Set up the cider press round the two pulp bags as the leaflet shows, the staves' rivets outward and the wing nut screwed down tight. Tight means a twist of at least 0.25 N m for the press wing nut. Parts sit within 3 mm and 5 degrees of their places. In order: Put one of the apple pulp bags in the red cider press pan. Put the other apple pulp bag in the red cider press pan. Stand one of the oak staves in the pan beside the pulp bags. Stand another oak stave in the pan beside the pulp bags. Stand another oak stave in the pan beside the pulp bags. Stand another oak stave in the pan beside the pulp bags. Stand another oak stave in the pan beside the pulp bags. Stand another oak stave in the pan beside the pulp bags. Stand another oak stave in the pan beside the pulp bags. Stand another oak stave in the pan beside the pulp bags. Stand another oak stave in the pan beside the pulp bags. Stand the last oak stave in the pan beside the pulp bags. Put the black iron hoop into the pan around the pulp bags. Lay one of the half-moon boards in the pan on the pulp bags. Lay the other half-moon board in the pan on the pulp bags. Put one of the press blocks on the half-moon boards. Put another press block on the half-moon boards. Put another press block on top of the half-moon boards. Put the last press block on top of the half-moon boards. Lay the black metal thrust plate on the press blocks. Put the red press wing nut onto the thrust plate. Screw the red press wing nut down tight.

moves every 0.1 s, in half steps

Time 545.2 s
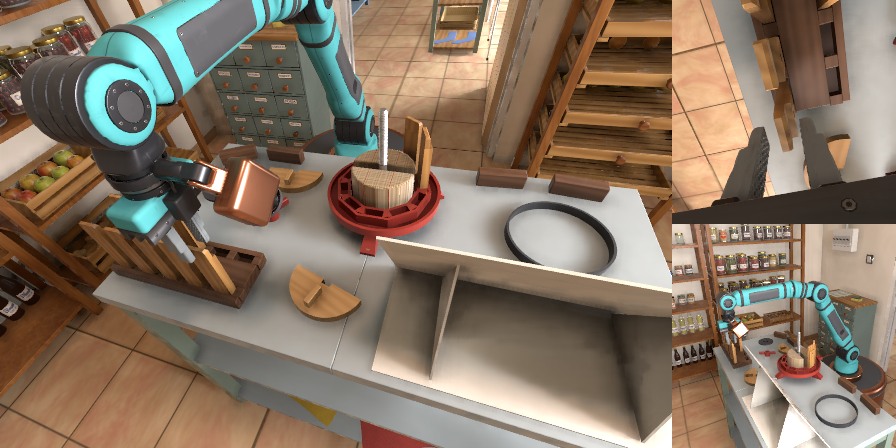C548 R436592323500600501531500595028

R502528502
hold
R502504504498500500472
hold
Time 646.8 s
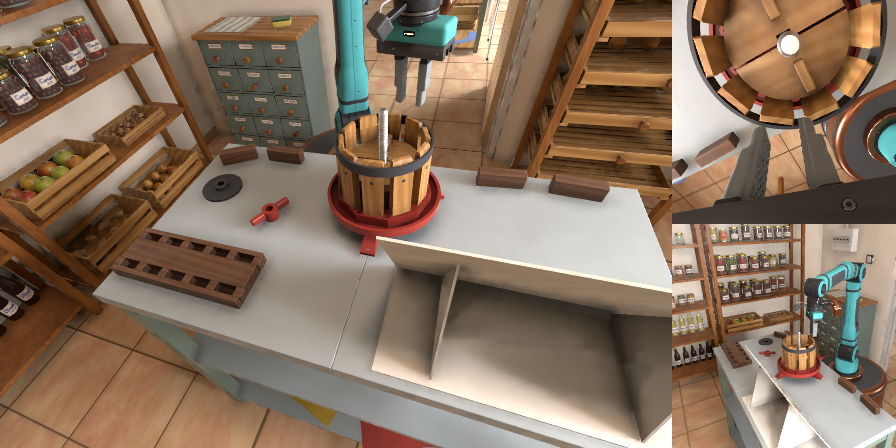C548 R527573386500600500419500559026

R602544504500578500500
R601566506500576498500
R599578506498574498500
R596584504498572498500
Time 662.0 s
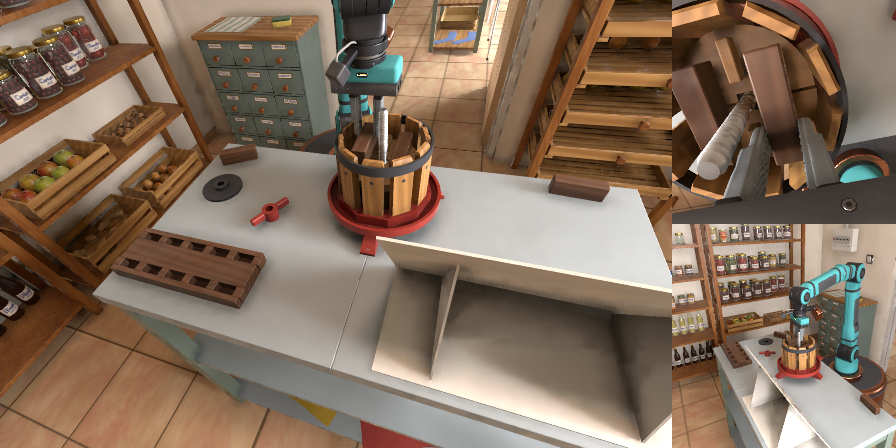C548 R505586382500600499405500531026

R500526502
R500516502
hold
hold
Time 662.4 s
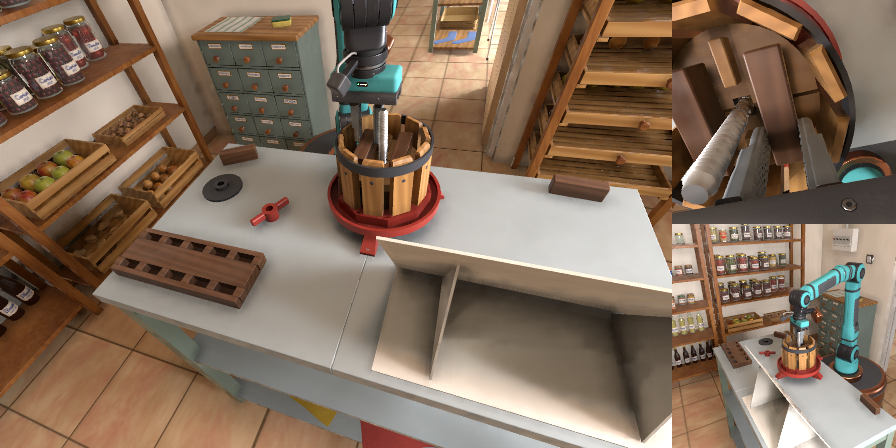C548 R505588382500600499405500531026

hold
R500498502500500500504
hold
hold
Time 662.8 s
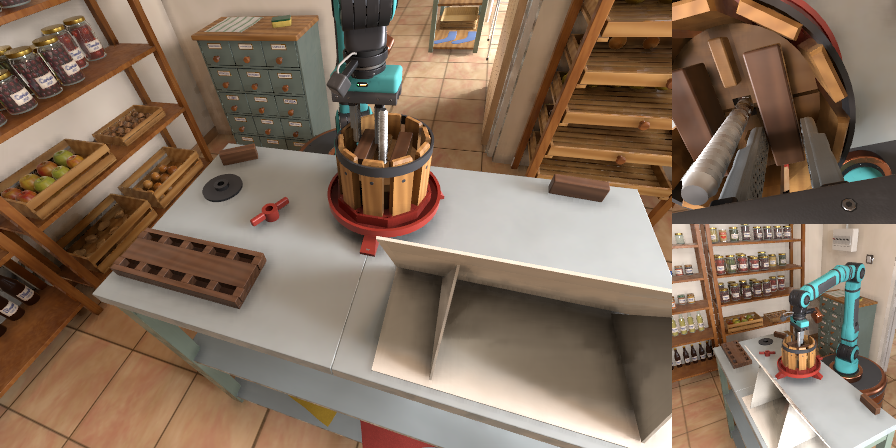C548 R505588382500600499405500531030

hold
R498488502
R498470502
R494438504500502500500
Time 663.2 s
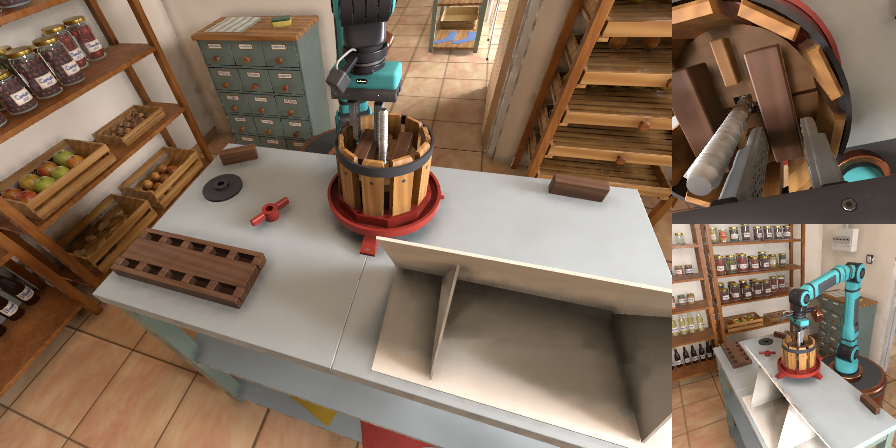C548 R505586382500600499405500531030

R487404511500506500500
R465392524500514500500
R434406542500526500500
R407442560500536500500
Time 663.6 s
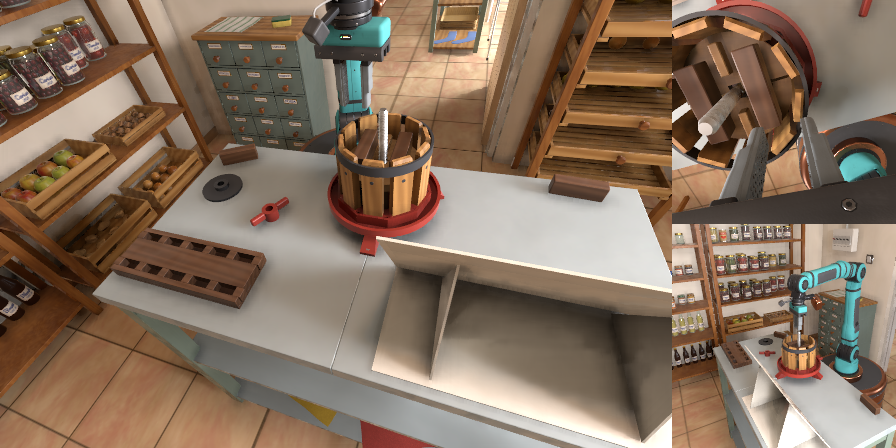C548 R500572384500600499407500537030

R388482573500542500500
R380518577500544500500
R378542577500546500500
R382558575502546502505
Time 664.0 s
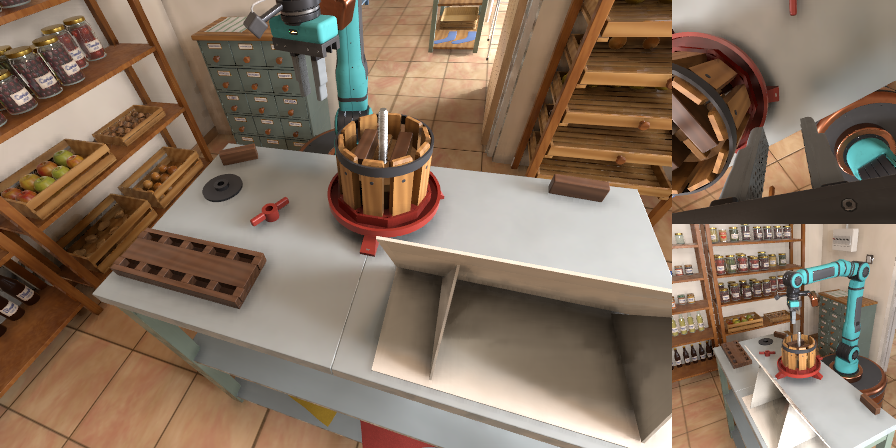C548 R478573398501600499421501562030

R384568575502544502500
R386576573502544502500
R388578573500542502500
R388580573500542502500
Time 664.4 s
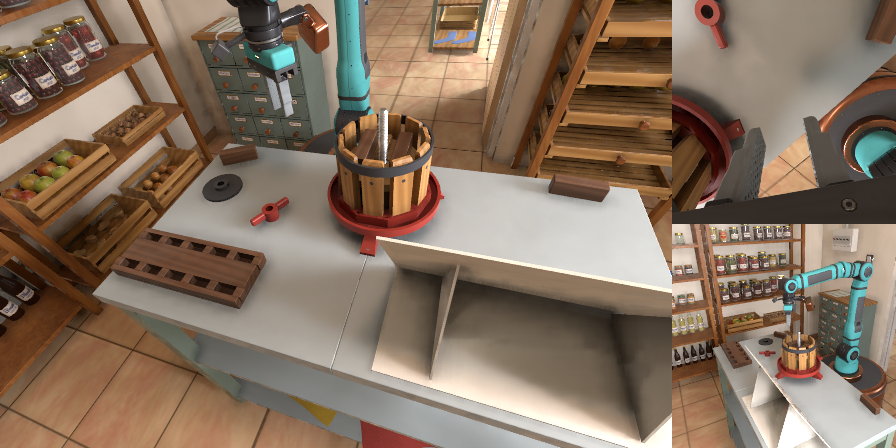C548 R459585410500600500439501580035

R390582573500542502500
R390584573500542500500
R390586571500542500500
R394588568500542502500
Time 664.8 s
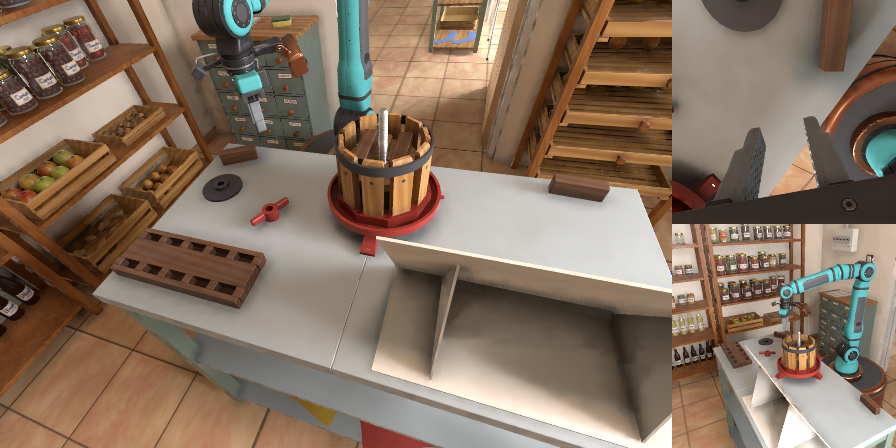C548 R440600421501600499460501592035

R398588566502540502500
R413582557502534502500
R436568544500524502500
R461546526500514502500
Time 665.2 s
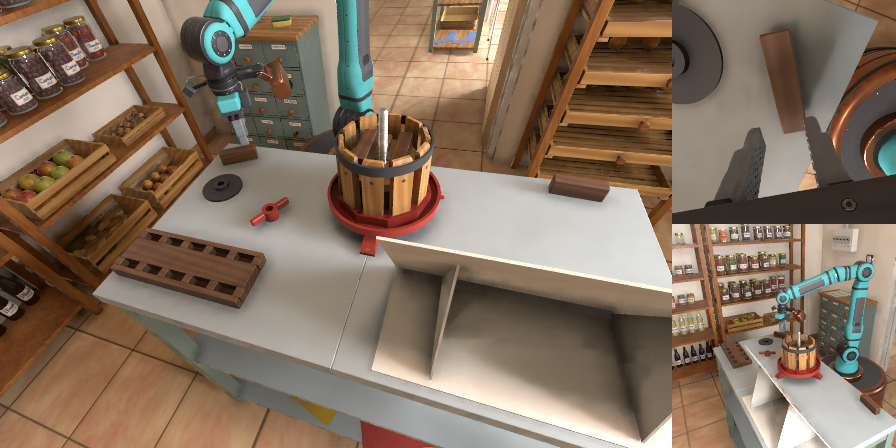C548 R427612429501600500477501597035

R483524515
R494508506
hold
hold
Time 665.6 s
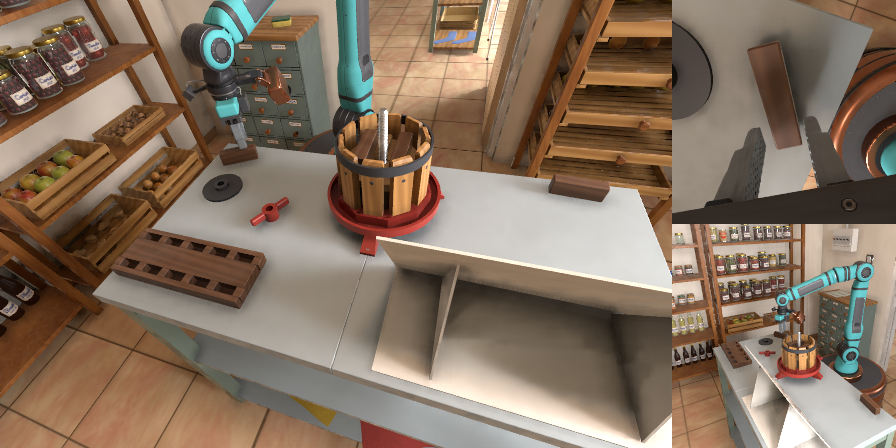C548 R425615431500600500480500598035

hold
hold
hold
R502498500
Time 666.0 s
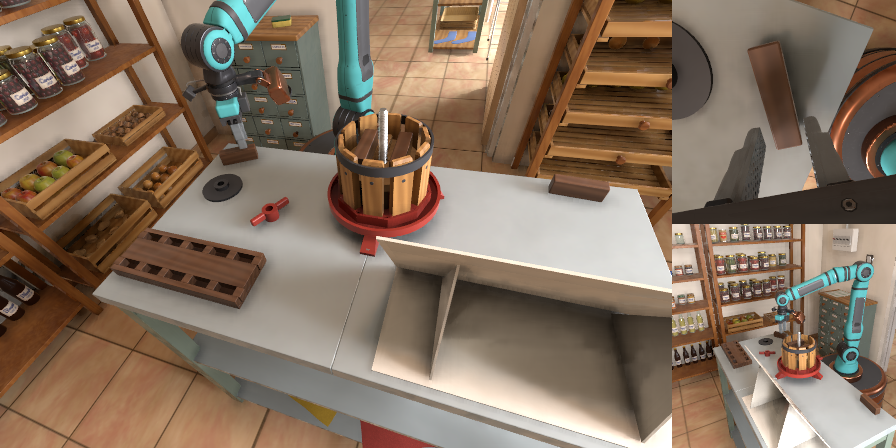C548 R425615431500600500480500598035

hold
hold
R502508502
R502518502
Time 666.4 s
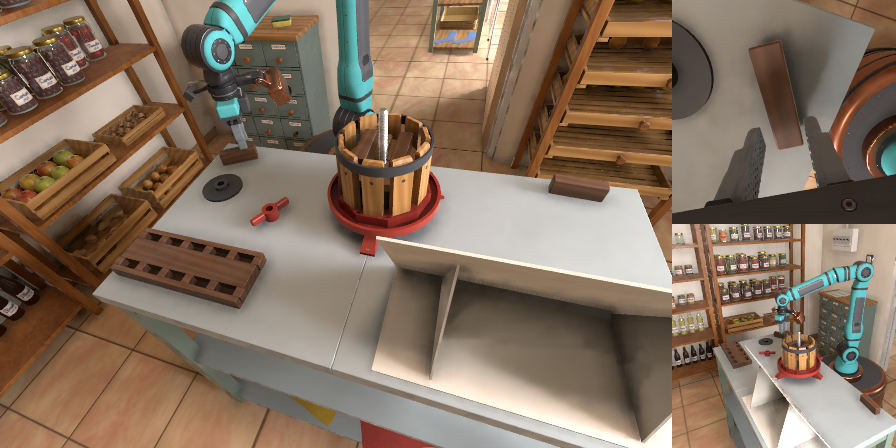C548 R425616431500600500480500598035

R502528502
R500526502
R500518504
R500506502500500500497
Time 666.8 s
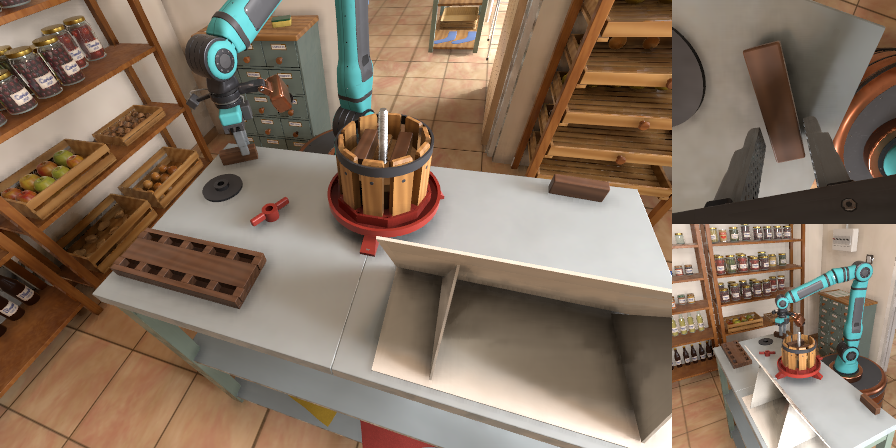C548 R425620431500600500480500598035

hold
R502498502500500500497
hold
R502498502498500500497
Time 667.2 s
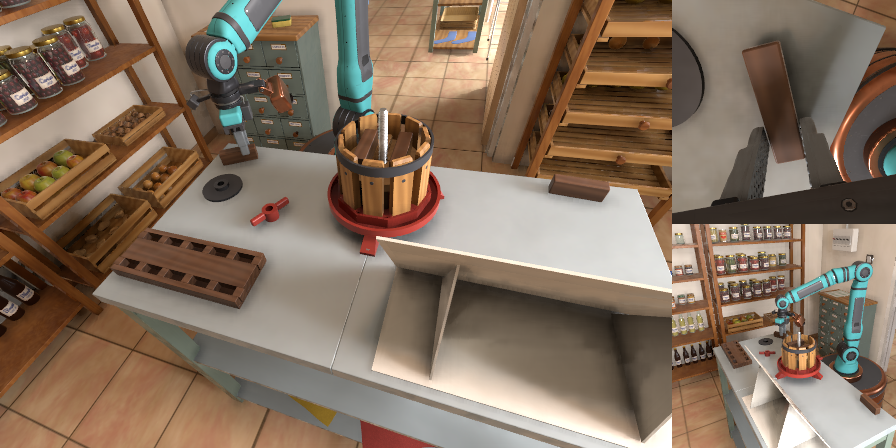C548 R425620431500600500480500598026

hold
R500496502500500500497
hold
R502494502
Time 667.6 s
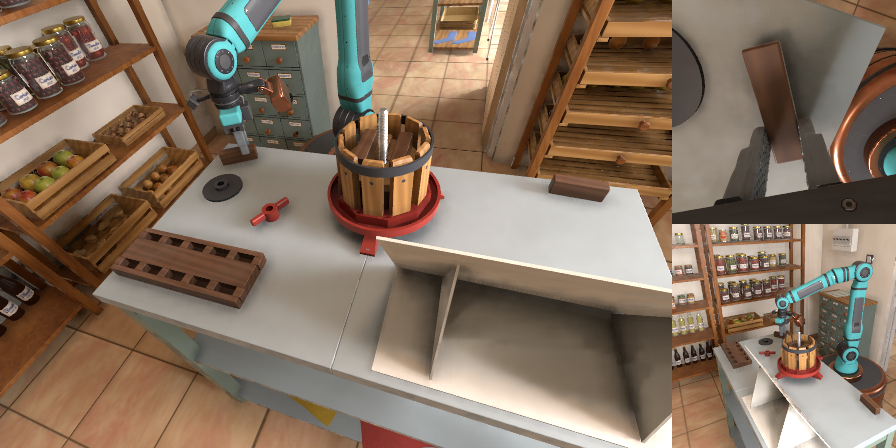C548 R425620431500600500480500598026

R504480500
R512458497
R535428490498504502500
R565406482500508502500
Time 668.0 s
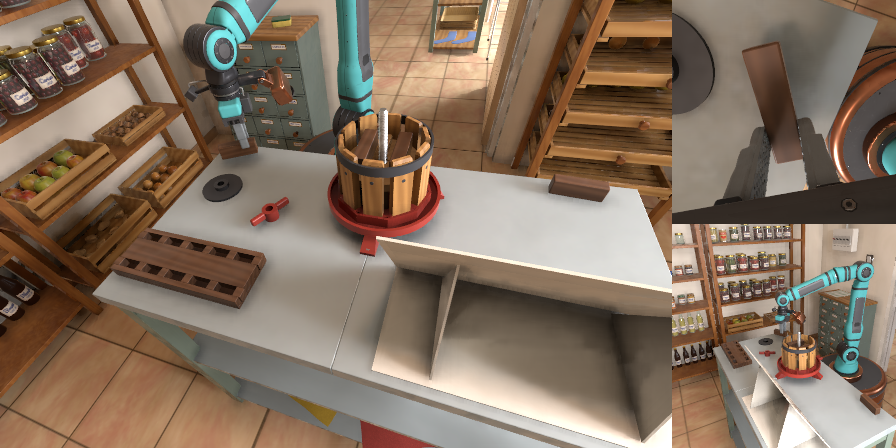C548 R426615430500600500480500598026

R595398472500514500500
R612398465500516500500
R622406461500518498500
R628410458500518500500
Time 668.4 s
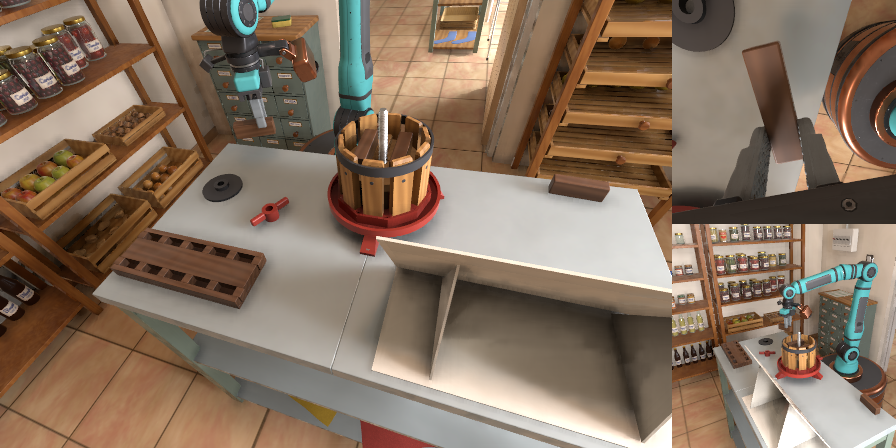C548 R446597424499600500490500599026

R630416456498520498500
R632420456498520498500
R634422454498520498500
R633424450500518498500
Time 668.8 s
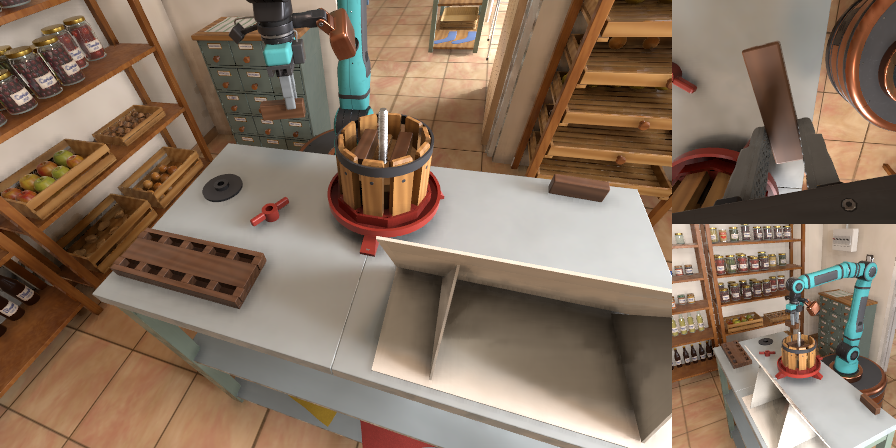C548 R468583416499600500502500600026

R635428446500518498500
R633434440500520498500
R632440432500520498500
R630448424500522498500
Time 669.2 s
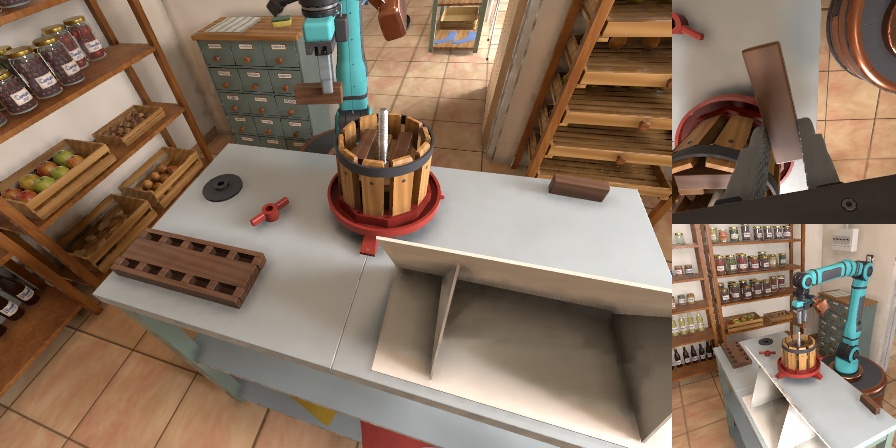C548 R490572406499600500513500599026

R625460412500522498500
R620472403500522498500
R614488395498520498500
R604502398498518498500
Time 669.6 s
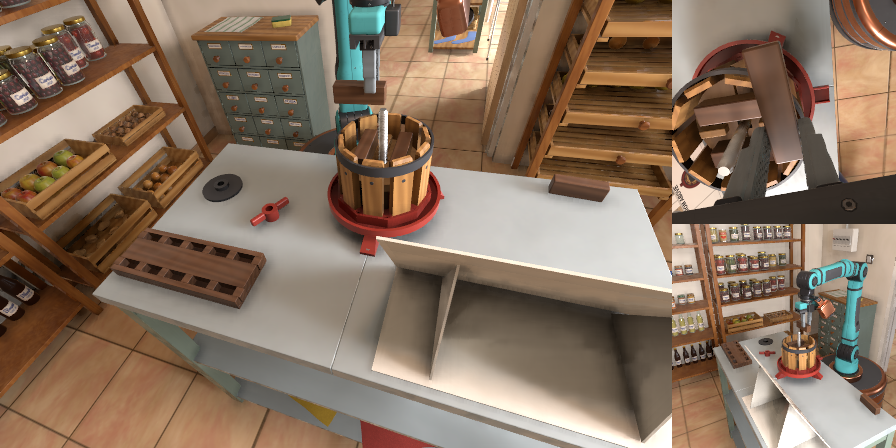C548 R510568390499600500526500597026

R581516419498514498500
R553524447500510498500
R527520474
R510512491
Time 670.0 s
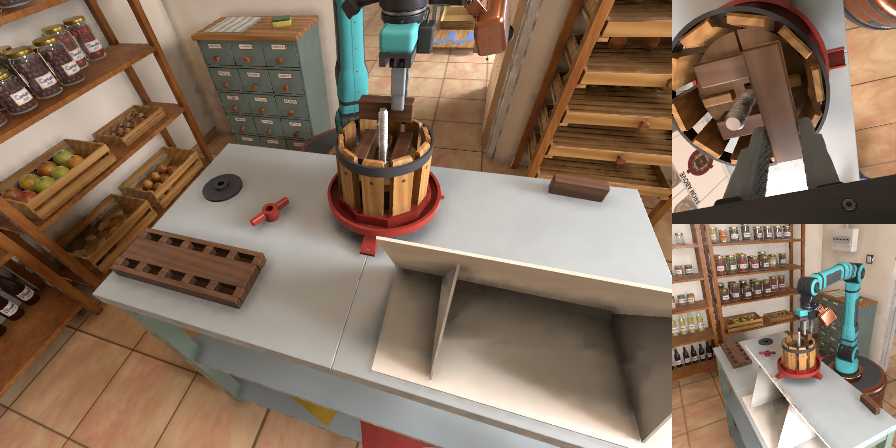C548 R519571381500600500531500595026

hold
hold
hold
hold
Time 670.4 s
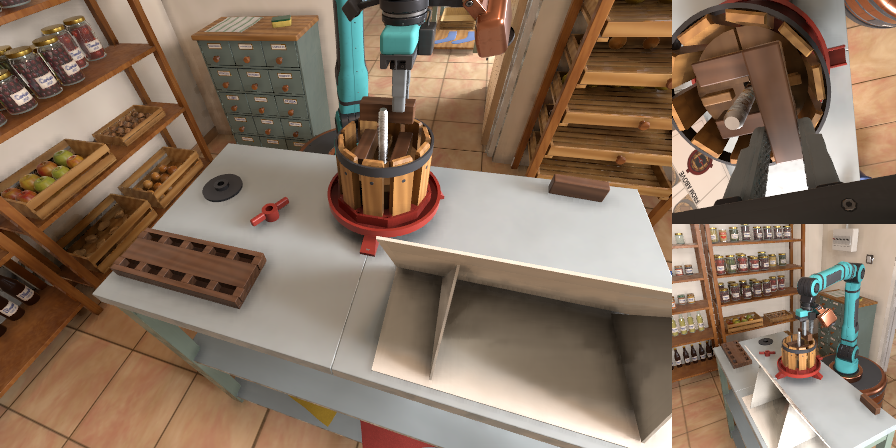C548 R519572381500600500531500595026

hold
hold
R498498502
hold
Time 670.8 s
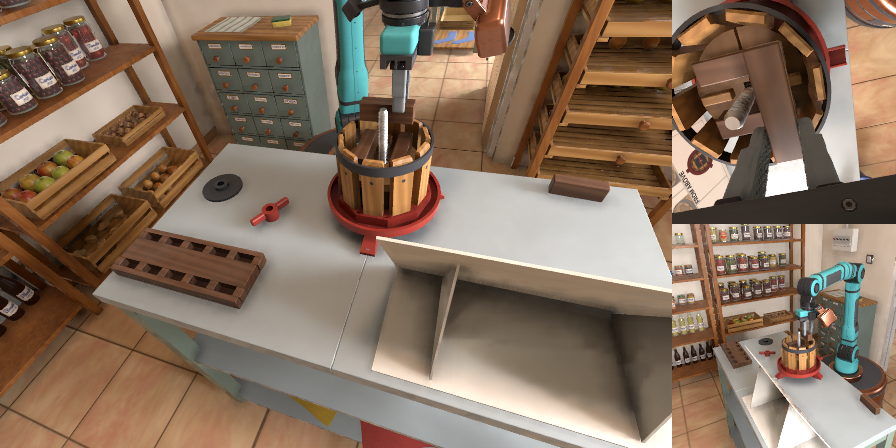C548 R519572381500600500531500595026

hold
R498506500
R500516500498500500500
R500528500
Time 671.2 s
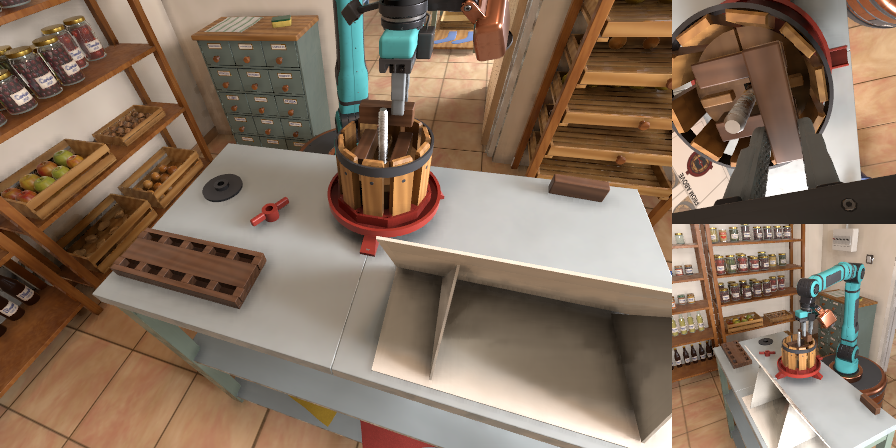C548 R519574380500600500531500595026

R500532502
R500530502
R500524502
R500516502
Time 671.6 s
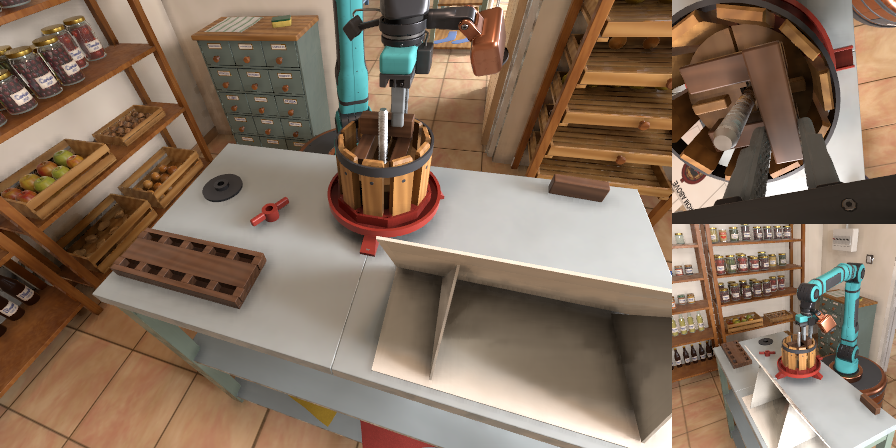C548 R519579380500600499531501595026

hold
hold
hold
R500498502500500500504
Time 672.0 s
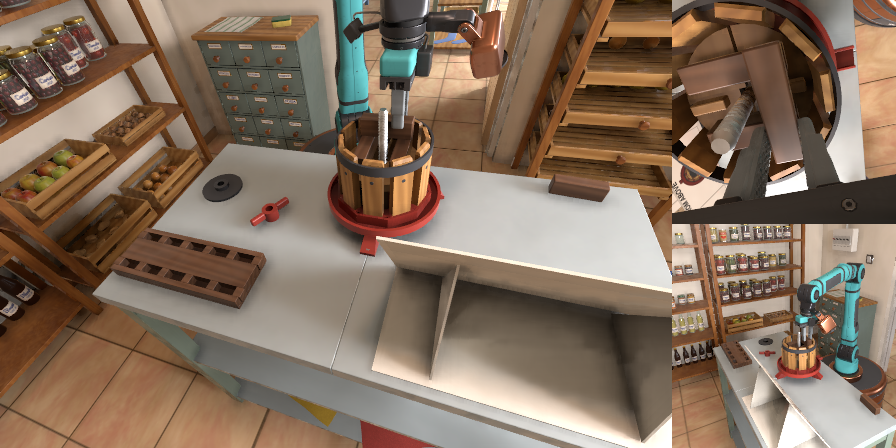C548 R519580380500600499531501595026

hold
hold
hold
R498488502
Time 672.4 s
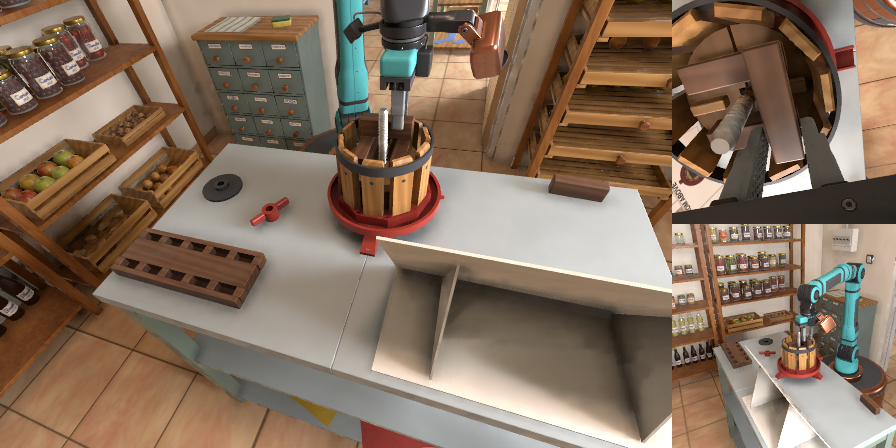C548 R519580380500600499531501595030

R498470502
R509448512
R527428524
R556434535
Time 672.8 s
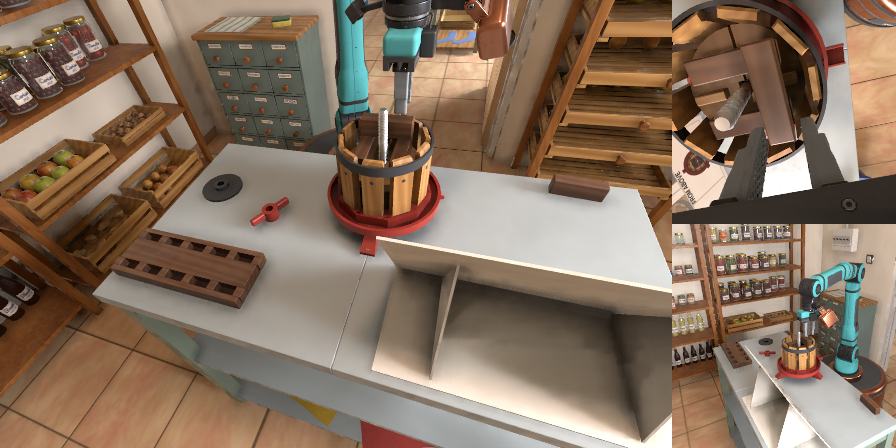C548 R521571382500600499531501595030

R584458531500502500500
R609500520
R630534504500504500500
R642558496500504500505
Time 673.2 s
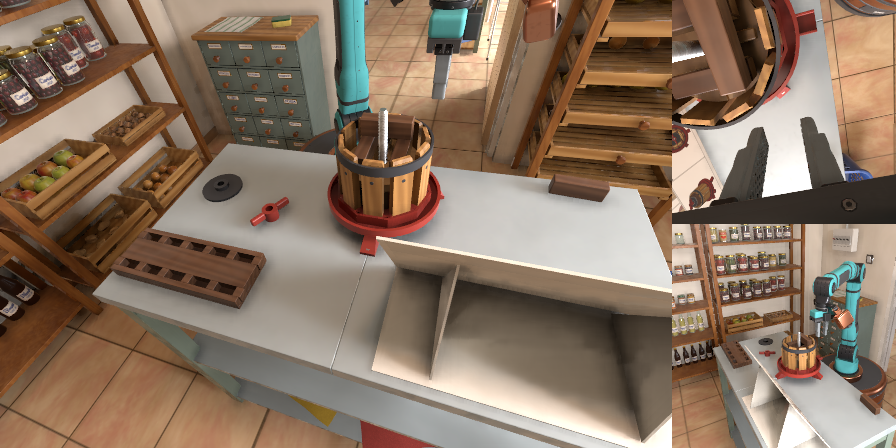C548 R540571385500600499532501595030

R646570489
R645576485500504498500
R643580481500504498500
R641582480500506498500
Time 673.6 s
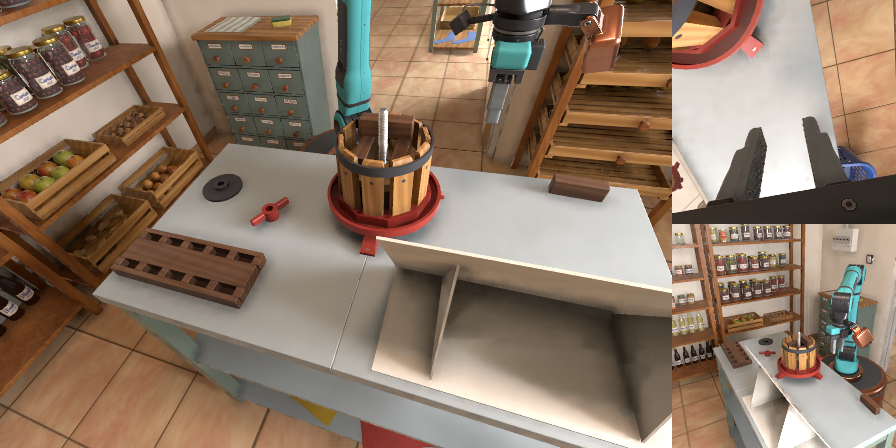C548 R564584383499600499535501594035

R639586480
R639588478500504498500
R637588478500504498500
R633590478500504498500
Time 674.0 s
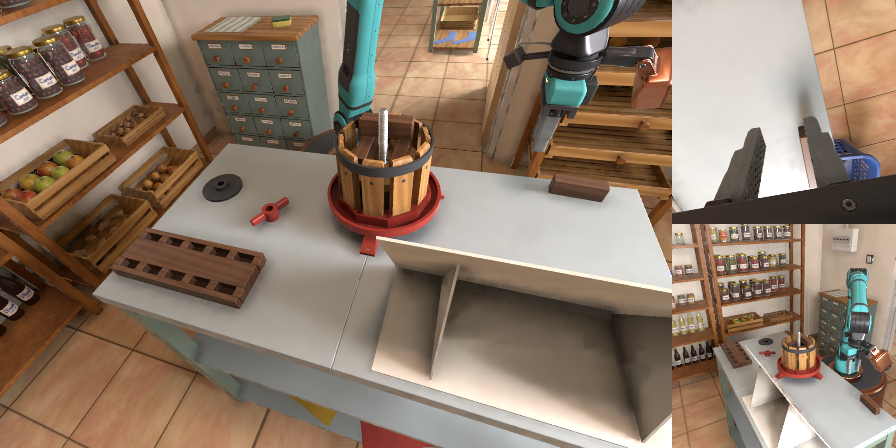C548 R588599379499600500537501593035

R627592480500504498500
R607584484500504498500
R578570489
R546548493
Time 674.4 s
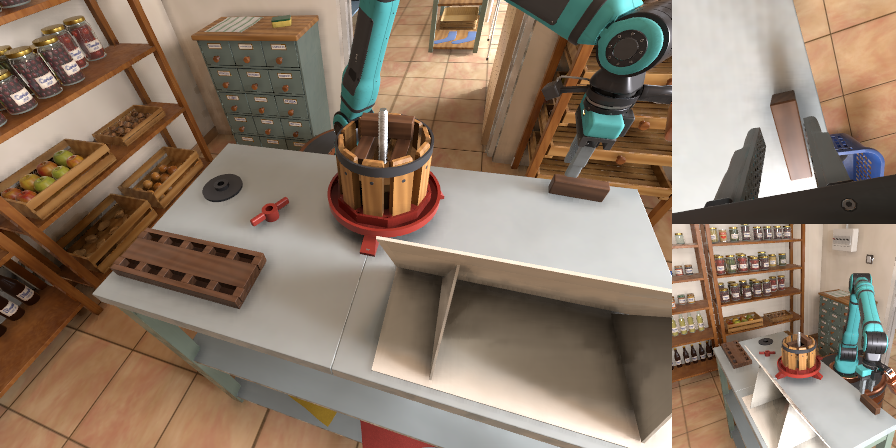C548 R605613376499600500539500592035

hold
hold
hold
hold
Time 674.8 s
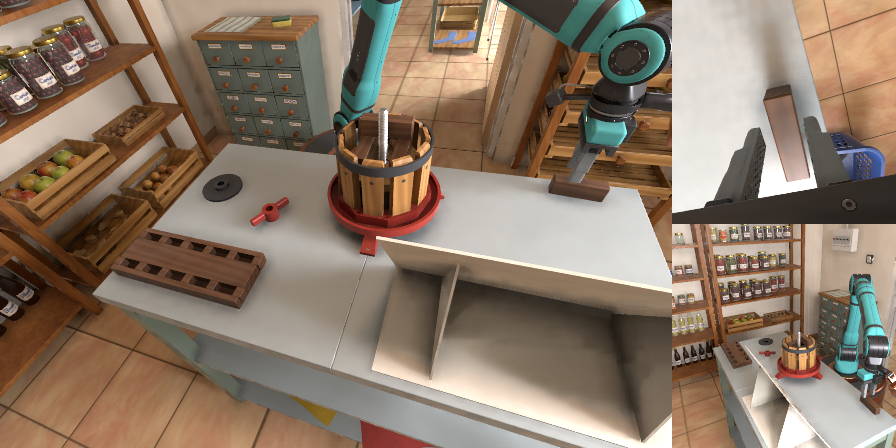C548 R607615376500600500539500592035

hold
hold
hold
hold
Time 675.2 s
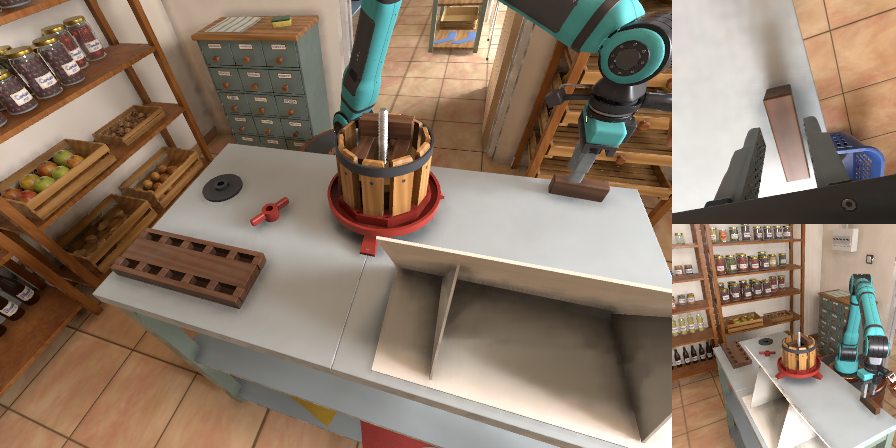C548 R607615376500600500539500592035

R496508502
R496518502
R496526502
R498526502
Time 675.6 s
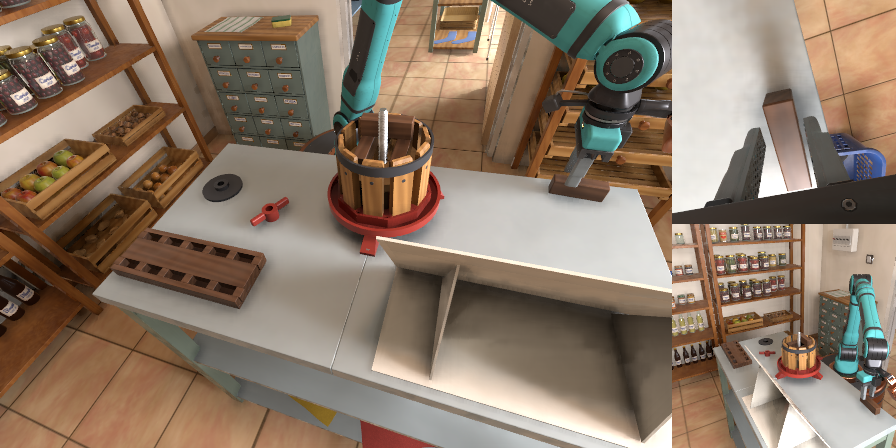C548 R606618376500600500539500592035

R498516500
R498508502500500500497
hold
R498498502500500500497
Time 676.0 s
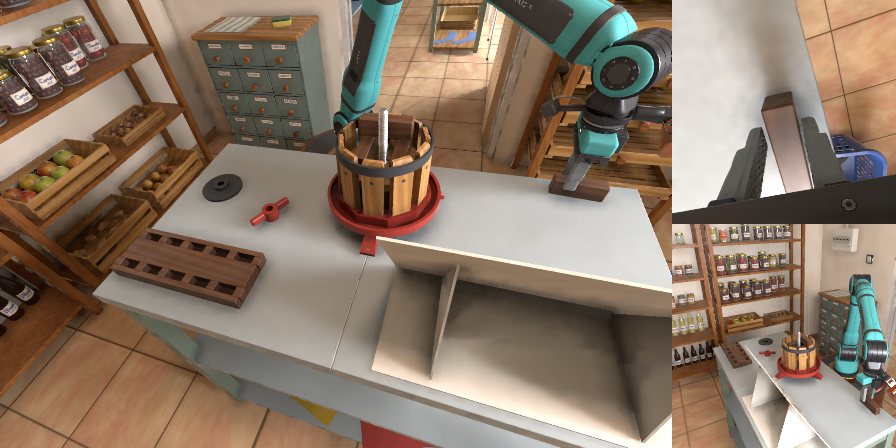C548 R606620376500600500539500592028

hold
R498496500500500500497
hold
R498496502500500500497
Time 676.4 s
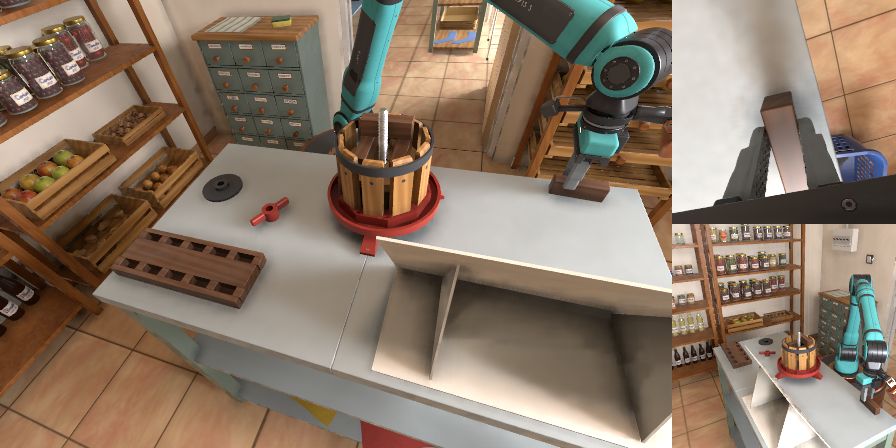C548 R606620376500600500539500592026

hold
R498494502
R496480502
R488458501
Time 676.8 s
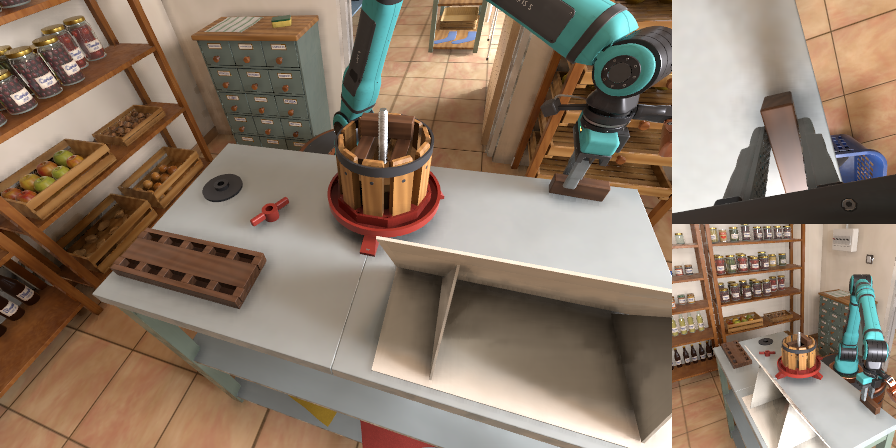C548 R606619376500600500539500592026

R462428498
R434404496
R405392494500498500500
R389390493
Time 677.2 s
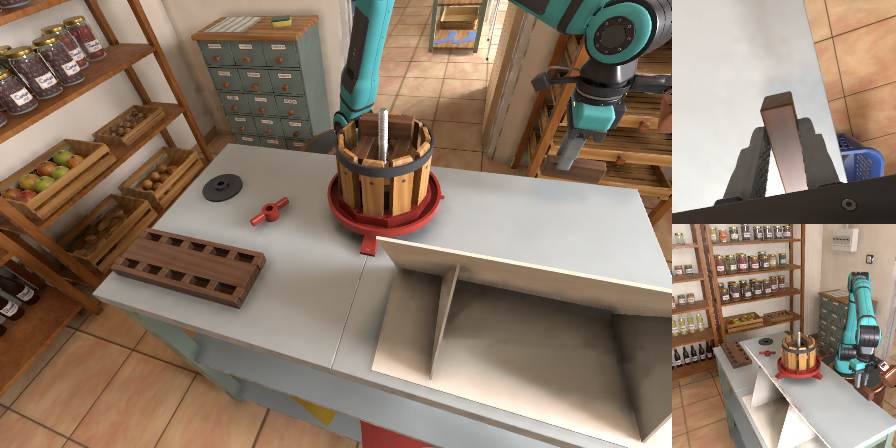C548 R595604375500600500538500592026

R381392493500496500500
R375396493
R371398494500496500500
R371402492
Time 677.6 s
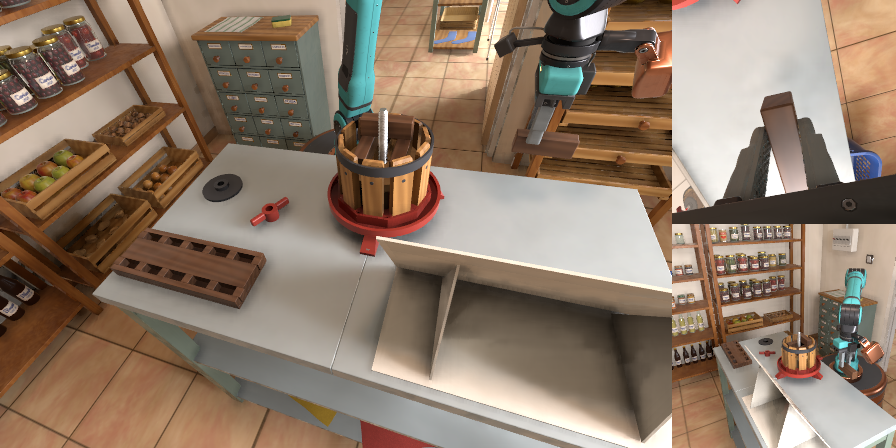C548 R575587374501600500537500593026

R369404492
R369404492498498502500
R367406492498496502500
R365408492
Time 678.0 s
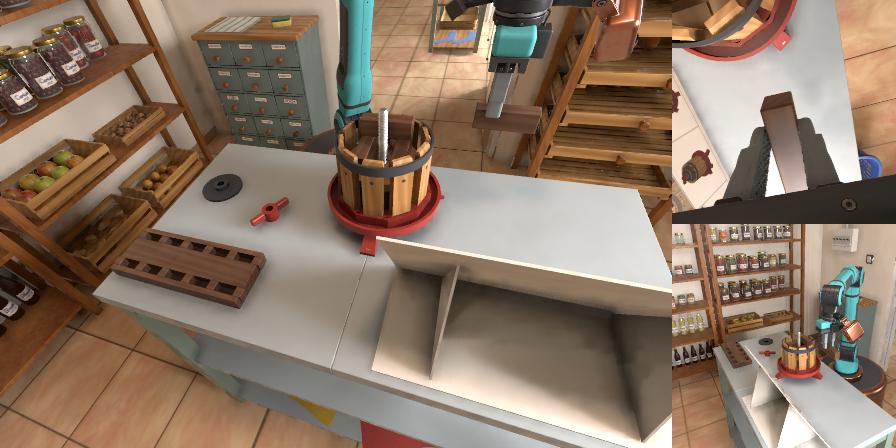C548 R553571372500600499535501594026

R363414490500496500500
R361420490
R357428490500496502500
R353440491
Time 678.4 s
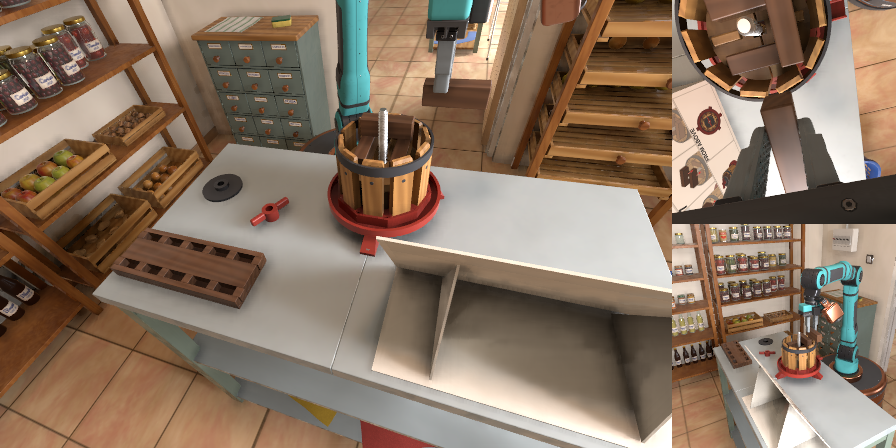C548 R530558370501600499533500594026

R351466491500496502500
R357500490
R383546493
R416582495500498502500
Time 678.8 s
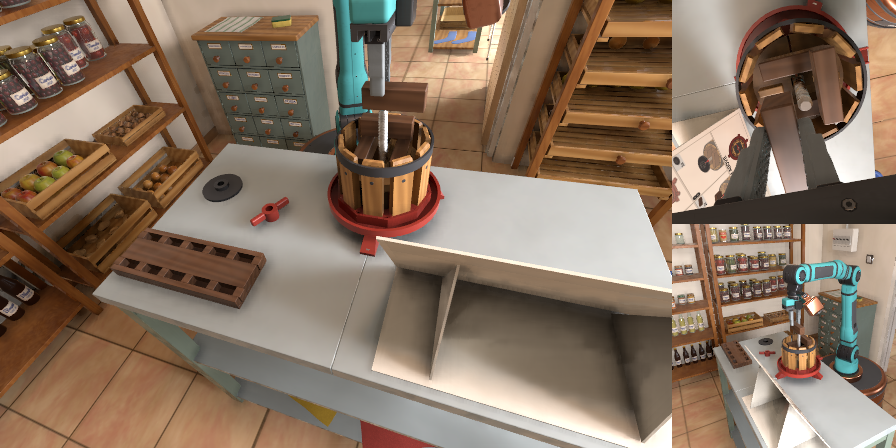C548 R508560368501600500532500595026

R452588497
R476574499
R492542500
hold
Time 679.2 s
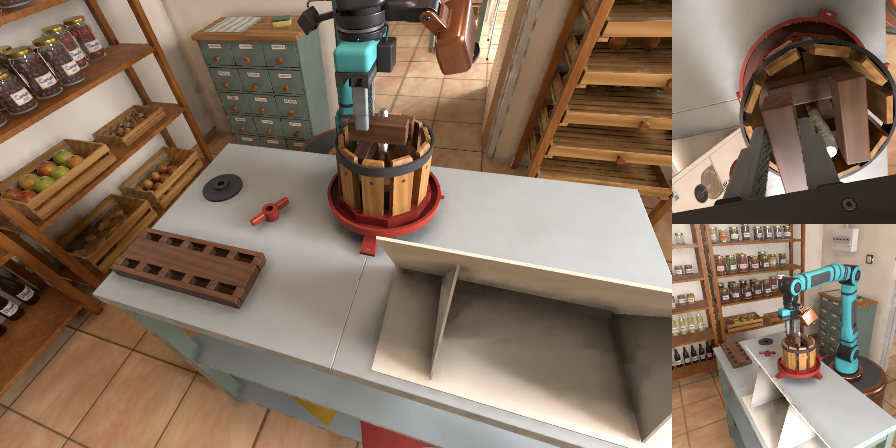C548 R503571368500600500531500595026

hold
hold
hold
hold
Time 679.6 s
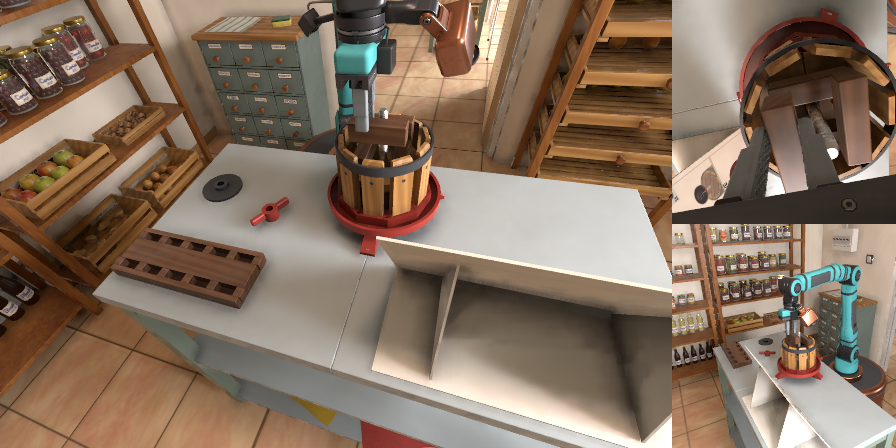C548 R503572368500600500531500595026

hold
R502498504
hold
hold
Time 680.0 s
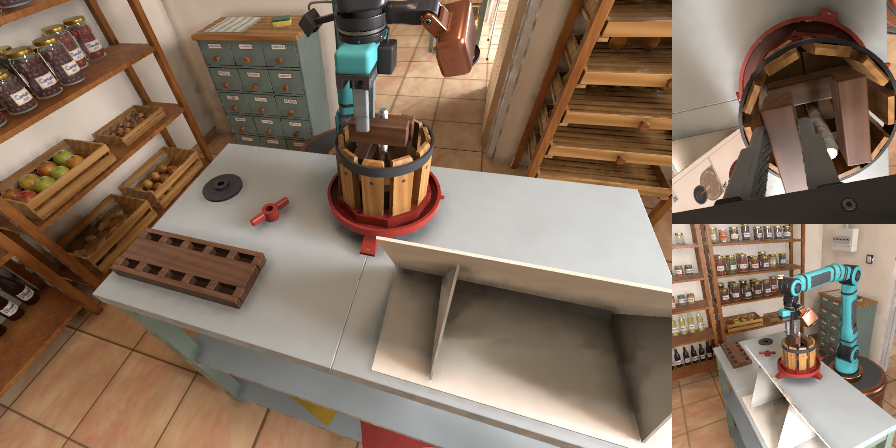C548 R503572368500600500531500595026

hold
hold
R500508502500500498500
R500518500
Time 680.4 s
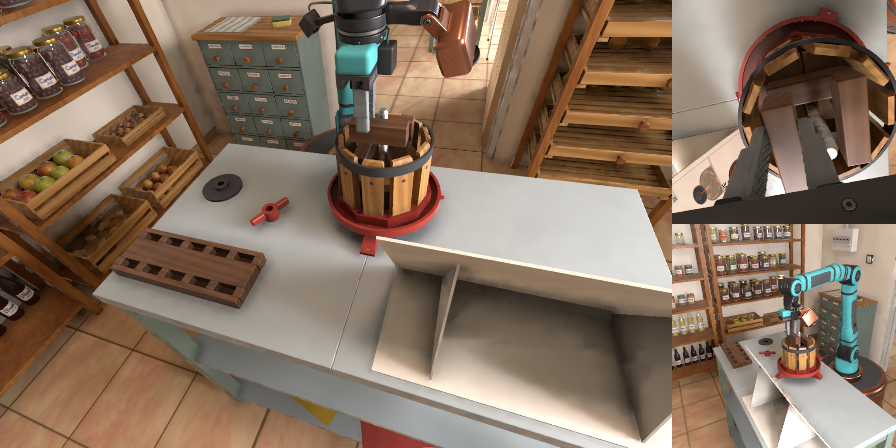C548 R504573368500600500531500595026

R500528502
R500530502
R500530502
R500526502
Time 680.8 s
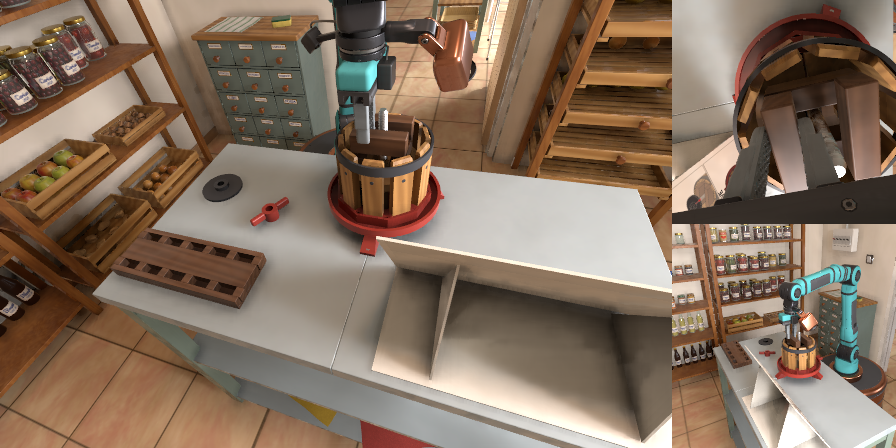C548 R503578368501600500531500595026

R500516502
R500506502
hold
hold
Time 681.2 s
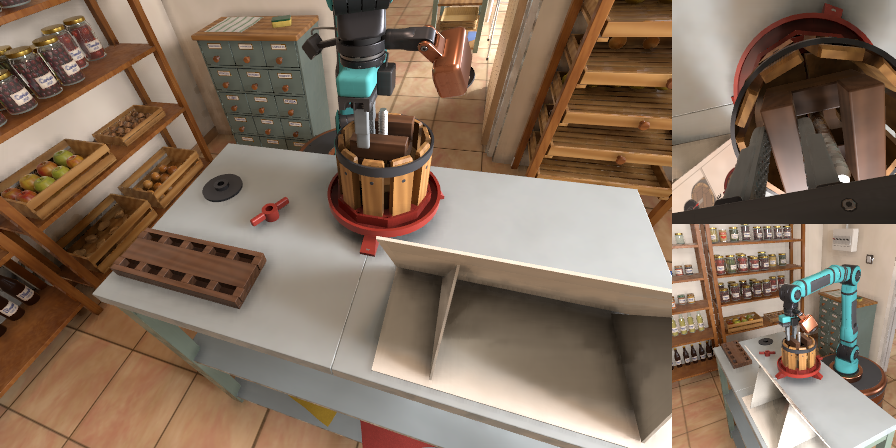C548 R503580368501600500531500595026

R500500502500500500504
hold
hold
hold
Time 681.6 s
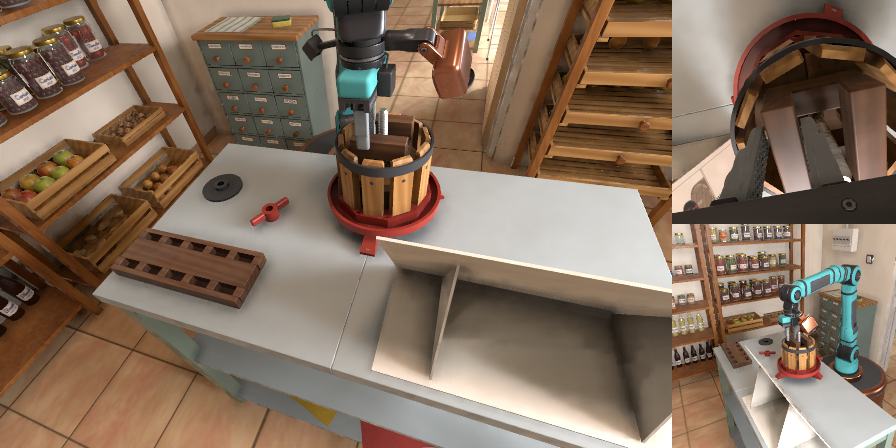C548 R503580368500600500531500595030

R500486502
R500468502
R486450507500502500500
R467438514
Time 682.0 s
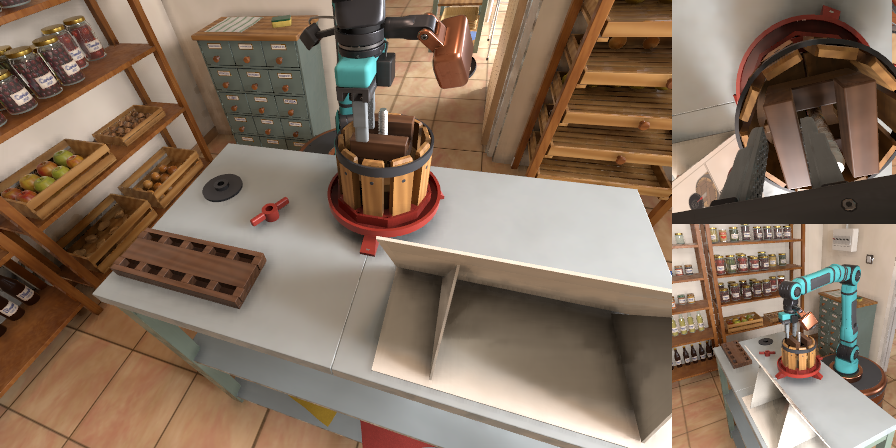C548 R503576368501600500531500595030

R432454528
R394484542500502500500
R367520552500504500500
R355546557500506500500
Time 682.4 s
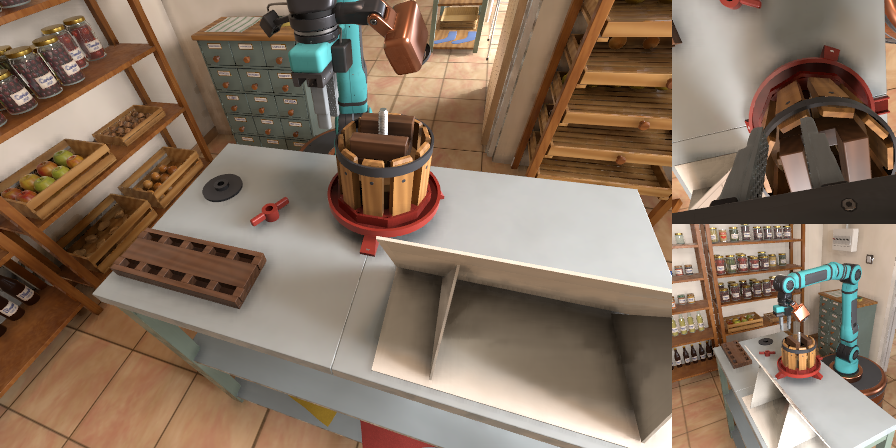C548 R488572373501600500532500595030

R357564557500506502526
R359574556
R361578556500504502500
R361580556500504502500
